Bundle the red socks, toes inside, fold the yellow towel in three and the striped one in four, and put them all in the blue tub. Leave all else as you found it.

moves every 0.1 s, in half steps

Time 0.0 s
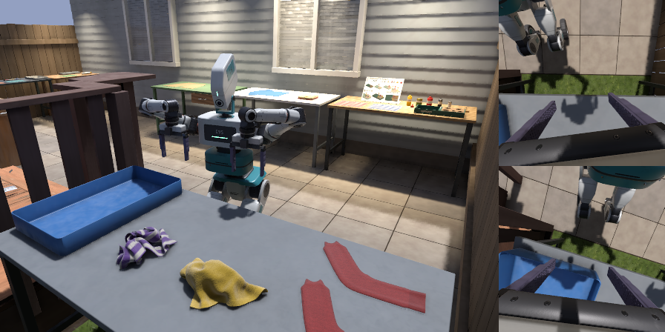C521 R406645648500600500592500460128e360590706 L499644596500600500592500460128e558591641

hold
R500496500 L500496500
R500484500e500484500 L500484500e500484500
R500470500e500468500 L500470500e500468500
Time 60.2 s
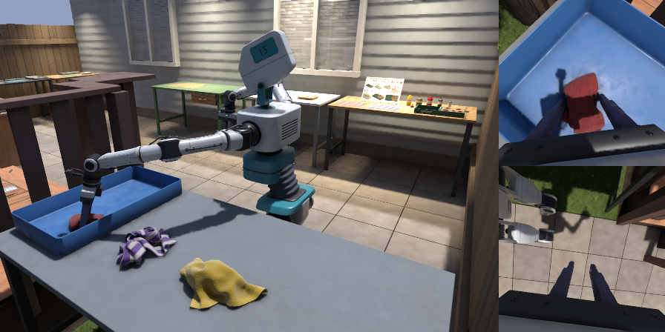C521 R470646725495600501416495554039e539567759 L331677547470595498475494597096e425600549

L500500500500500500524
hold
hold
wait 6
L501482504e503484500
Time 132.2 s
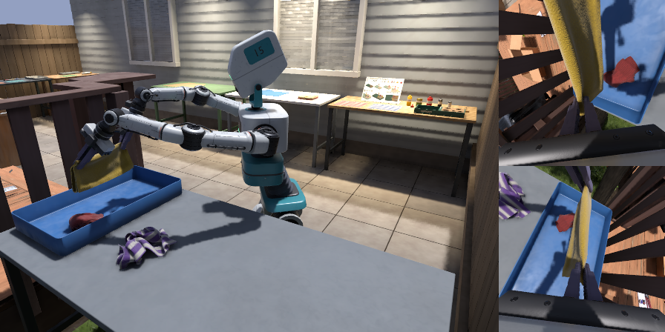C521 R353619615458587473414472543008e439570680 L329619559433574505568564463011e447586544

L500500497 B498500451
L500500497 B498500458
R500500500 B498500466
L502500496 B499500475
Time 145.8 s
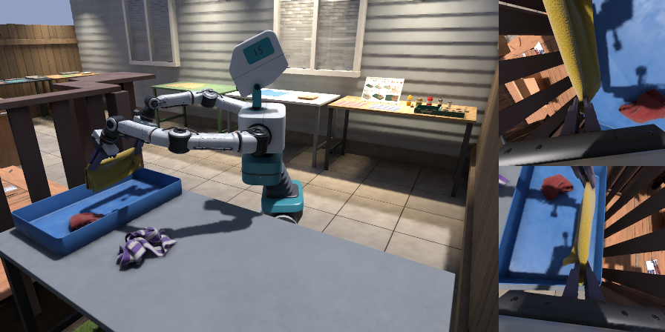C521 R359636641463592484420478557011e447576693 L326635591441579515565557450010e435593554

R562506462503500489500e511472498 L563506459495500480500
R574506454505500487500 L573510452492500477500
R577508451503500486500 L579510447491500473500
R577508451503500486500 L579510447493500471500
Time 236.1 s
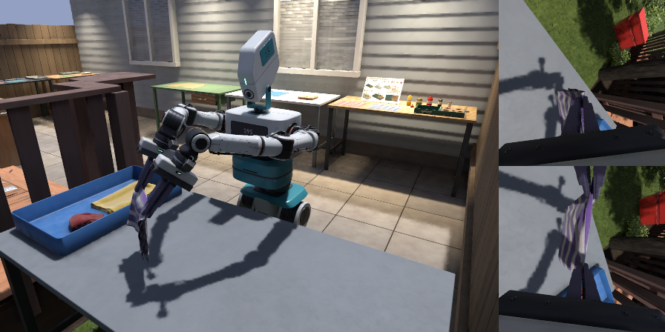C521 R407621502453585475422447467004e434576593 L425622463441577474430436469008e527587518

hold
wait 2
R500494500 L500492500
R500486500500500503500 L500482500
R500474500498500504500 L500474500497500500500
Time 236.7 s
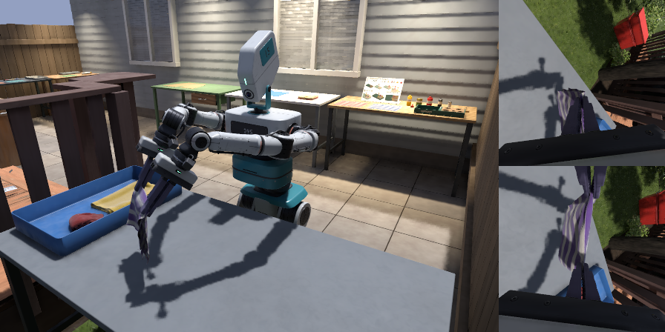C521 R407620502453585475422447467004e435576593 L425620463441577474430436469008e527586518

R500468500498500504500 L500470500496498498500
R500474500498500504500 L500474500
R500482500 L500480500499500499500
R500490500 L500490500499500499500
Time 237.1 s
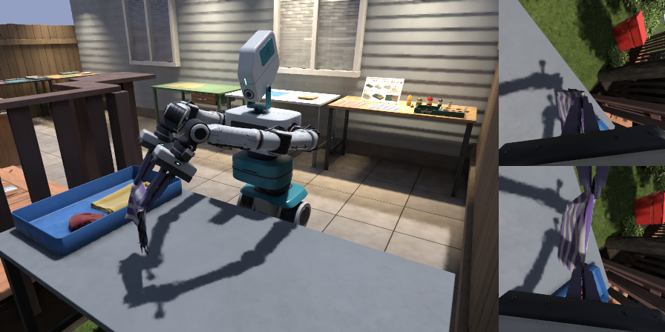C521 R407614502450583474423444468004e436574593 L425614463442577472429436470008e525583520

hold
hold
hold
B500500499
B500500493
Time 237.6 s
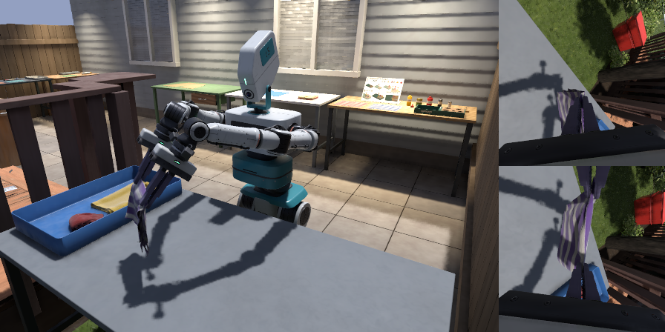C521 R407614502450583474423444468004e436573593 L424614463443577471429436470008e525582520

B499500483
R499500501 B499500472
R497500503 L497500503 B499500462
R497500503 L497500503 B499500454
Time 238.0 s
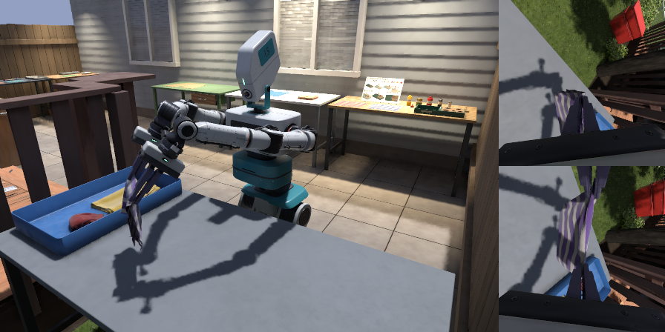C521 R398614512448583478421444474004e433573600 L412614472440577476427436476008e516583521

R497500503 B499500446
L499498501 B498500439
B498500433
L499498501499500501500 B498500428
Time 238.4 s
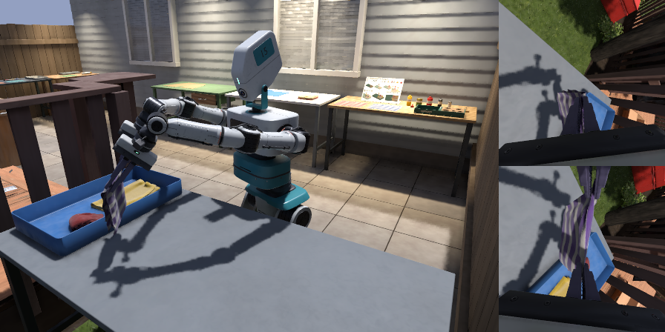C521 R378614538446583488418444489003e429573618 L384614496437577488424436489008e496582525

R500500503 B498500424
R500500503501502501500 L500500500 B498500422
B498500422
L500500500 B497500422
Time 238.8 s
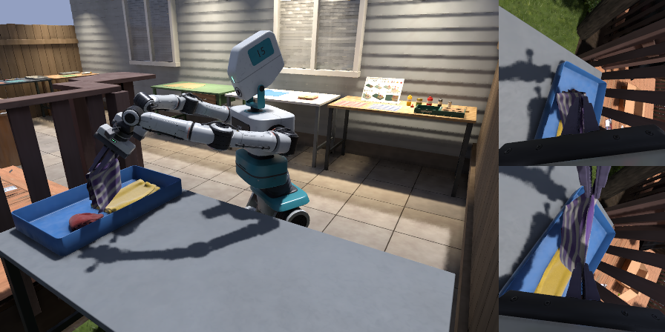C521 R360614576444583502418444509003e429573641 L356614533436577502424436508008e472582534

B497501424
B498501427
B498500431
L500500497 B498500436
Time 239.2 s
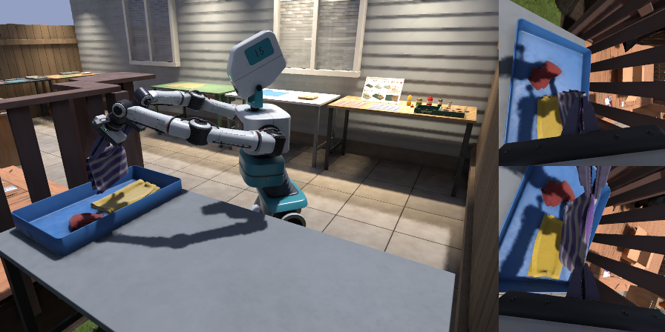C521 R353614614446583515422444527003e434573662 L339614574438577517428436525008e452583549

R500498500 B499500443
B499500451
R500500497 B499500460
R501500499 L500500497 B499500469
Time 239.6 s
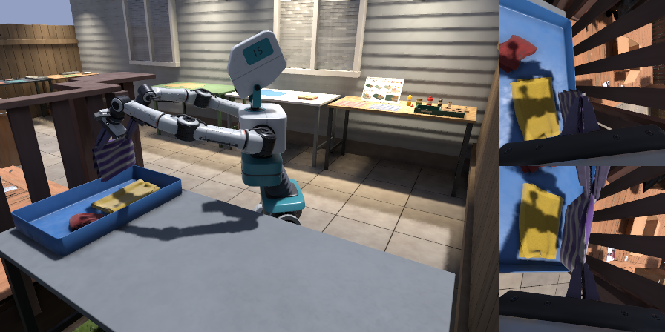C521 R352614641449583523427444539003e441573676 L333614603441577526432436536008e441583561

R500500497 B499500479
R500500497500500500500 L500500497 B500500489
R500500497 L502500496
hold
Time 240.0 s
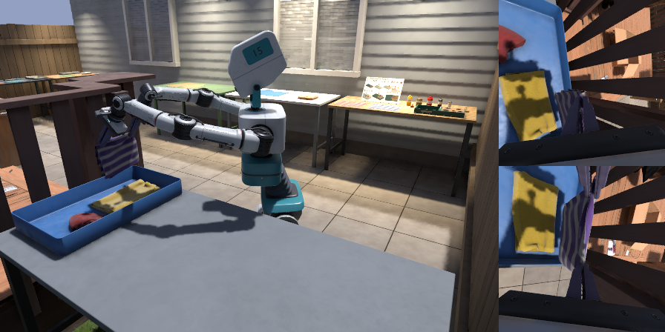C521 R353614648450583525428444542003e442573679 L332614611442576529434436539008e438583564

hold
hold
hold
R500500500
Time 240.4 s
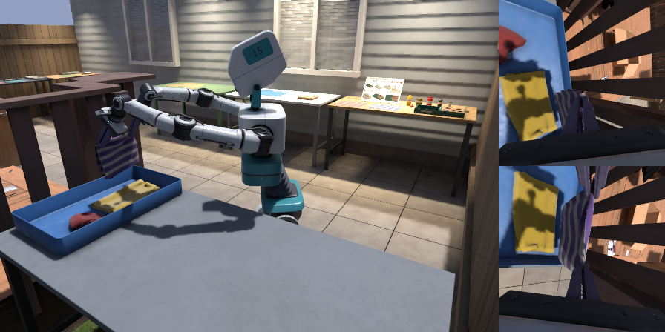C521 R353614647450583525428444542003e442574678 L332614610442576529434436539008e438583563

hold
hold
hold
R496510498 L496512498
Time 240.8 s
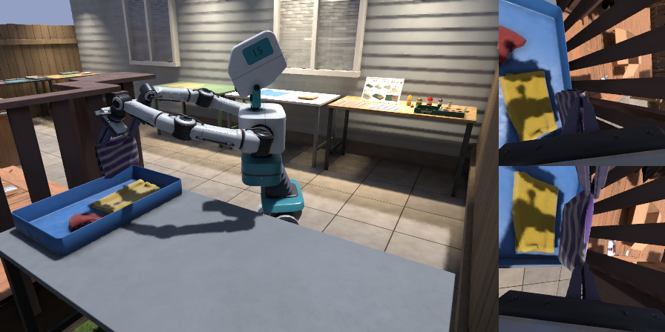C521 R353614647450583525428444542003e442574678 L332614610442576529434436539008e438583563

R490522498500500503500 L490528498501500501500
R480540496500498506500 L482548495501498504500
R473552495500496508500 L476564492503498506500
R475562493 L476574492504498504500
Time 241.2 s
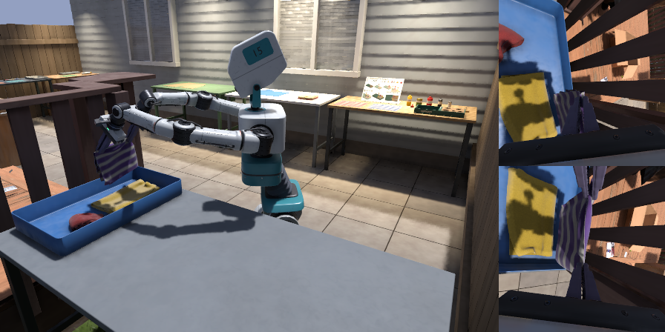C521 R349622647447581524430441540003e441578680 L329624609440575529435434537008e437588562

R479564492498498504500 L481576491
R496566487494498497500 L496574484497498494500
R518566484492498488500 L516572479495500486500
R535564479489498483500 L535566476491500478500
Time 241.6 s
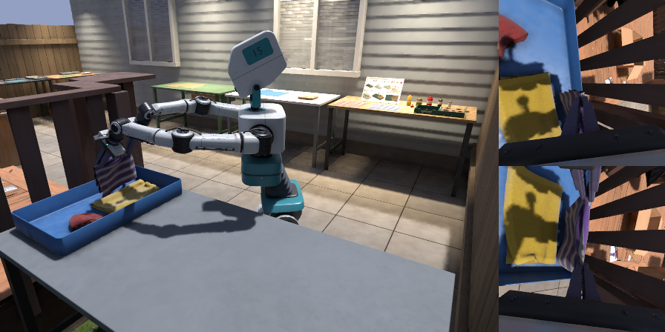C521 R348637644448583521428445541003e439584680 L328640607443577528432436537008e436596561

R546562474488500478500 L547562471488500473500
R556558473490500474500 L555552468484500471500
R559552470491500473500 L559546467481498471500
R561552469493500474500 L559542467481498471500
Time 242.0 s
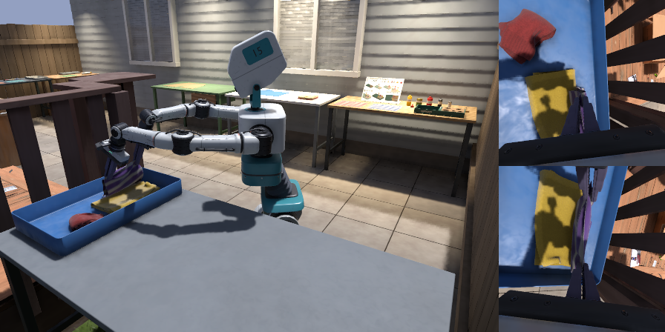C521 R359650638464592514419462544003e438589680 L339652600460590519421456543008e436597561

R559554470492502477500 L559544467483500472500
R556560470492502477500 L558550468487500474500
R554560473491500478500 L554554470490500477500
R549560474494500481500 L551554472491500478500
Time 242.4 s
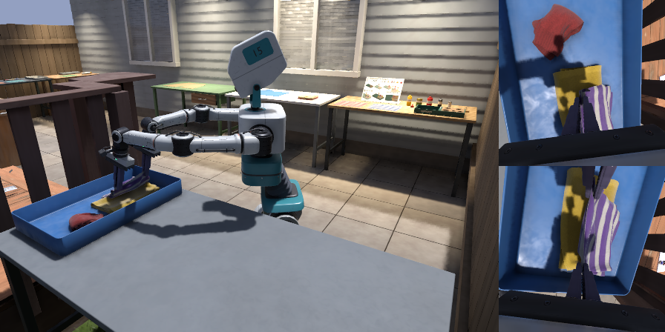C521 R372662631480598508414479546003e437595680 L351663593478597510415476546008e436599559

R545556478495500483500 L546550476492500480500
R536542480495500486500 L535538482494500484500
R523526487496500490513 L523524487495500488510
R512512495 L512510495497500494508
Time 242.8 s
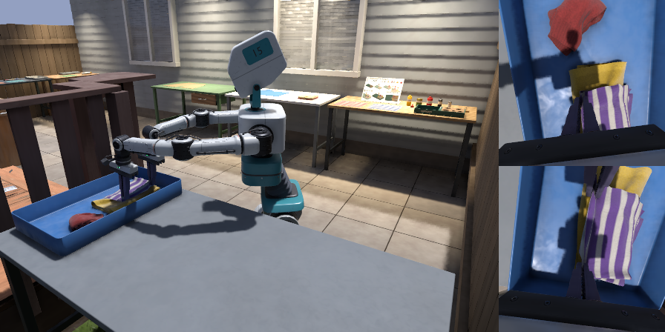C521 R379672627490599505412489547003e437600678 L359672589490599505412489547008e436602559

hold
hold
hold
hold
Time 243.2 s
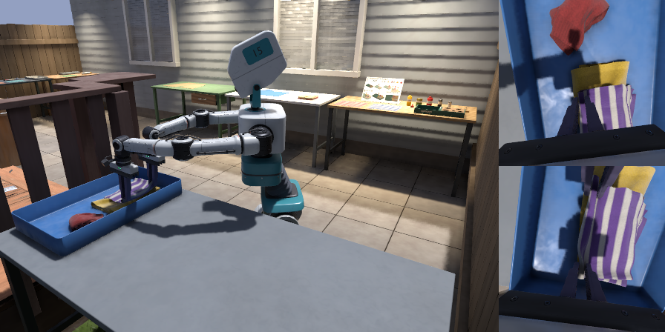C521 R380672627491599505412489547016e437601678 L360672589491599505412490547016e436602559

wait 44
R500500500500500500540 L500500500500500500540
R501498499500500500540 L501498499500500500540
R503498497500500500540 L503498497500500500540
R510498493500500500540 L510498493500500500540
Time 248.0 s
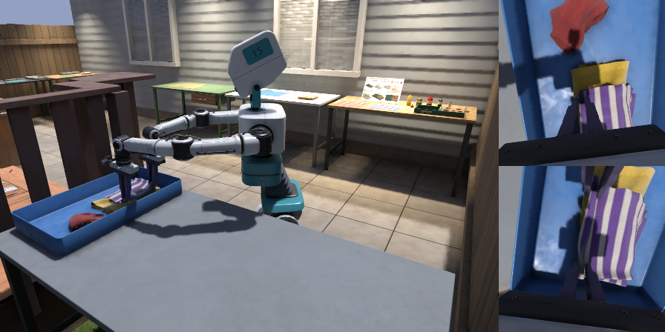C521 R380672627491599505412489547027e437600678 L360672589491599505412490547016e436602559

R517498492500500500538 L516498491500500500540
R517496492 L517496489500500500534
R513494493 L514494492
R512488492 L513488493
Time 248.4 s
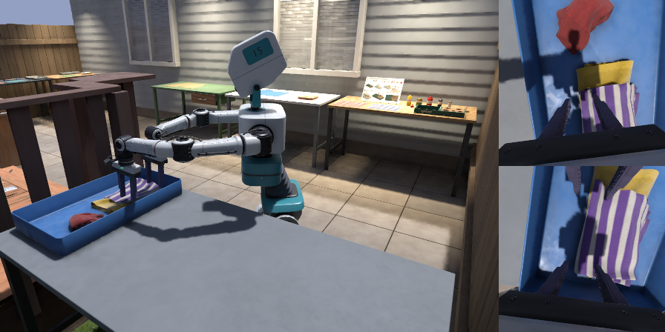C521 R384671625491599505412489547065e437599680 L363671587490599505412489547059e438601552

R512482492 L512484495
L507488496
R503496500
L500500500
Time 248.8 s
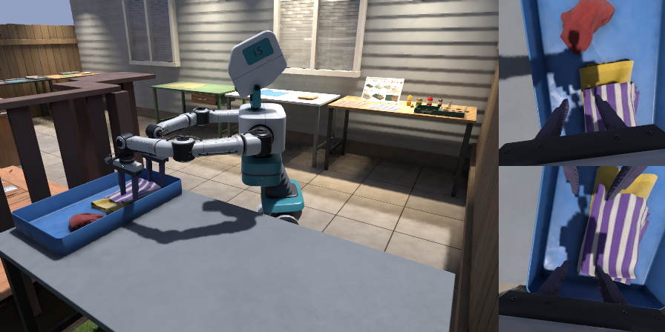C521 R385669624491599505412489547065e437598680 L365669586490599505412489547064e439600550

hold
hold
hold
R500486500 L500484500
R500464500 L500464500
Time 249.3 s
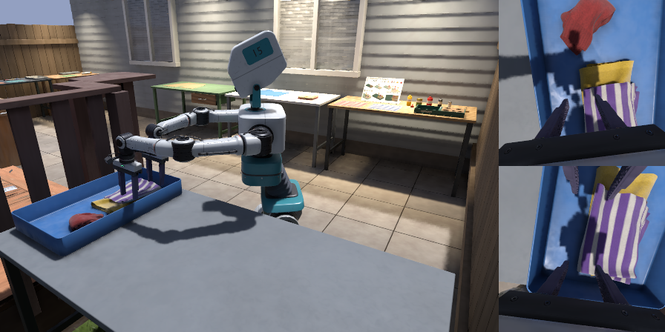C521 R385667624491599505412490547065e437597680 L365668586491599505412490547064e439600550

R500436500 L500436500
R503416500 L503416500
R510404499494500503500 L510404502500500503500
R521404499490500504500 L520404501500500506500
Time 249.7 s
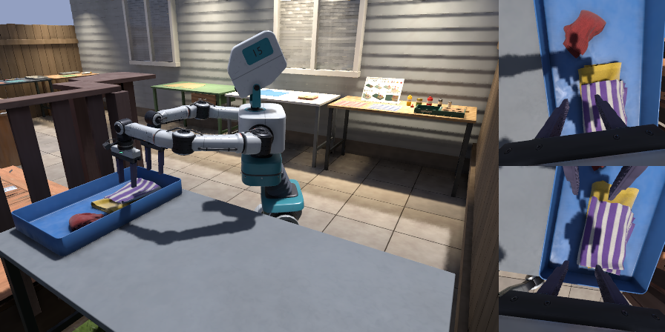C521 R386650624490599503412490547065e438589682 L366650586490599505413489547064e439592549

R534410501484498506500 L533410500501500510500
R540422499480498508500 L541422500501500510500
R535442500483500505500 L537442499501500507500
R524464500489500502500 L524464500501500504500
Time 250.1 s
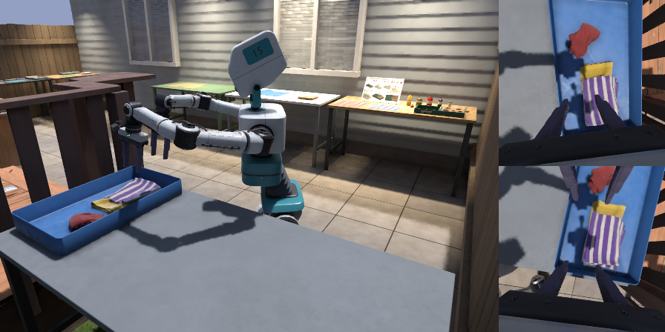C521 R394633624485598491413491548065e438581695 L374633586482598505414482547064e445584540

R510484499 L510484499500500503500
R503496500 L503496500
R500500500499500499500
hold
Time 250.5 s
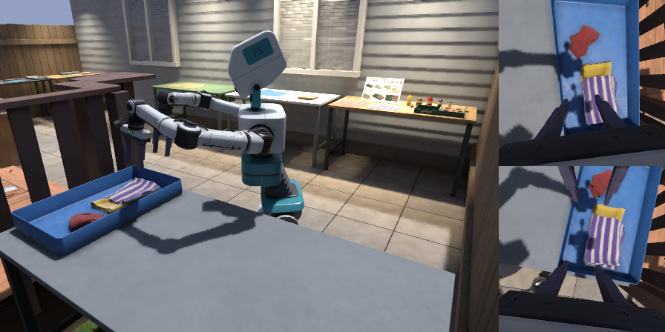C521 R395631624484598488413492548065e439580698 L375631586481598505414481547064e446583538

R500502500500500500500
L500500500
hold
hold
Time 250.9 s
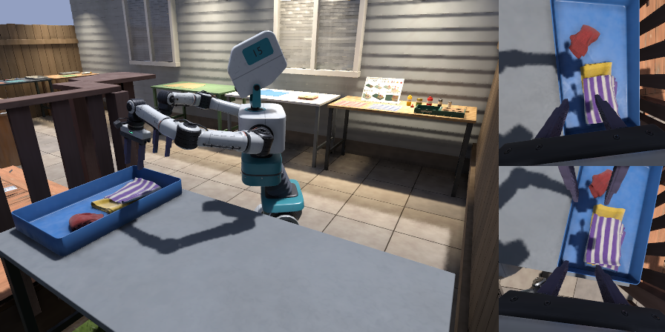C521 R395631624484598488413492548065e439580698 L375631586481598505414481547064e446583538

hold
hold
hold
hold
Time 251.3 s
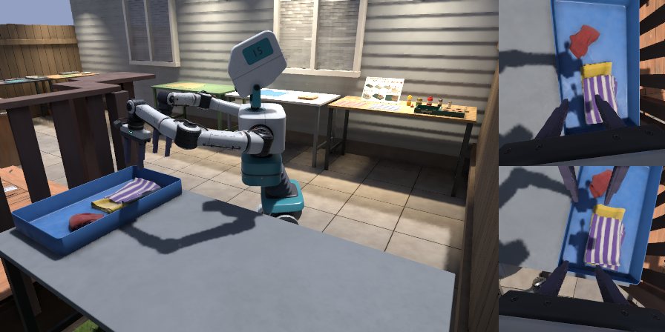C521 R395631624484598488413492548065e439580698 L375631586481598505414481547064e446583538

hold
hold
hold
hold
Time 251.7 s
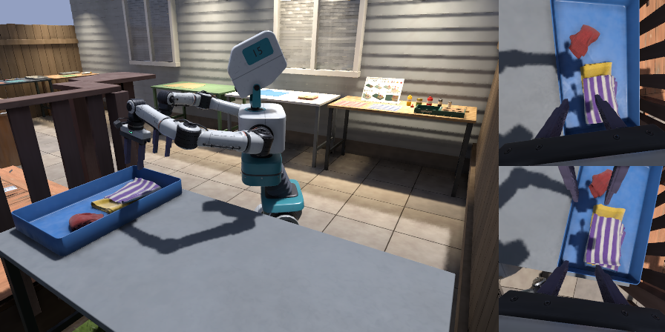C521 R395631624484598488413492548065e439580698 L375631586481598505414481547064e446583538

done
